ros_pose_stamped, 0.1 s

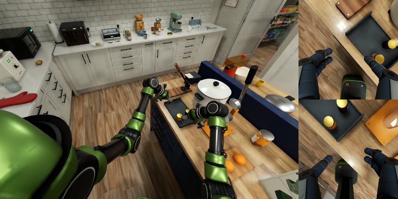R 619 -21 1062, 23 3 -97, 14 -99 0, 78, tips 0 -48 146, 12 47 146, -12 47 147. L 736 209 1057, 40 1 -92, 2 -100 0, 78, tips 0 48 145, 12 -47 147, -12 -47 147. Base. Head 25 45. Camera 110 36 1717, 64 30 -71, 42 -91 0
right_pose: {position: {x: 0.6188, y: -0.0207, z: 1.0619}, orientation: {x: -0.991, y: -0.068, z: -0.115, w: 0.006}}
right_gripper: {position: 0.0784}
right_thumb: {thumb_x: 0.0000, thumb_y: -0.0484, thumb_z: 0.1456}
right_index: {index_x: 0.0115, index_y: 0.0471, index_z: 0.1463}
right_middle: {middle_x: -0.0115, middle_y: 0.0470, middle_z: 0.1467}
left_pose: {position: {x: 0.7355, y: 0.2088, z: 1.0565}, orientation: {x: -0.979, y: -0.010, z: -0.204, w: 0.002}}
left_gripper: {position: 0.0780}
left_thumb: {thumb_x: 0.0000, thumb_y: 0.0484, thumb_z: 0.1454}
left_index: {index_x: 0.0115, index_y: -0.0467, index_z: 0.1469}
left_middle: {middle_x: -0.0115, middle_y: -0.0467, middle_z: 0.1466}
base: {forward: 0.0000, left: 0.0000, turn_left: 0.000}
head: {pan: 0.436, tilt: 0.784}

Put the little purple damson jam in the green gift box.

right_pose: {position: {x: 0.6669, y: 0.0184, z: 1.0484}, orientation: {x: -0.993, y: -0.068, z: -0.101, w: 0.005}}
right_gripper: {position: 0.0793}
right_thumb: {thumb_x: 0.0000, thumb_y: -0.0492, thumb_z: 0.1455}
right_index: {index_x: 0.0115, index_y: 0.0478, index_z: 0.1463}
right_middle: {middle_x: -0.0115, middle_y: 0.0477, middle_z: 0.1466}
left_pose: {position: {x: 0.7823, y: 0.2077, z: 1.0281}, orientation: {x: -0.978, y: 0.016, z: -0.207, w: -0.002}}
left_gripper: {position: 0.0797}
left_thumb: {thumb_x: 0.0000, thumb_y: 0.0492, thumb_z: 0.1453}
left_index: {index_x: 0.0115, index_y: -0.0477, index_z: 0.1468}
left_middle: {middle_x: -0.0115, middle_y: -0.0477, middle_z: 0.1465}
head: {pan: 0.434, tilt: 0.785}
